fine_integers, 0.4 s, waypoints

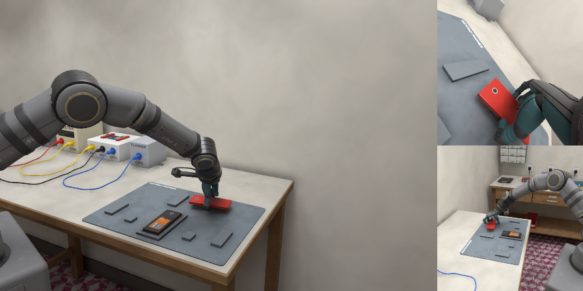R 623 -61 14, 0 -1 -100, 86 50 0, 29, tips 13 11 91, 13 69 91, 5 37 54. Base. Camera 31 -692 447, 67 68 -28, 72 -70 2
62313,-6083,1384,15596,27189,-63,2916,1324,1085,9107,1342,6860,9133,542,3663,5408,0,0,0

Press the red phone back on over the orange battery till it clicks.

59440,-5835,3841,19465,23935,895,1440,1360,1611,9022,1417,6263,8991,542,3764,5318,-8,-2,0
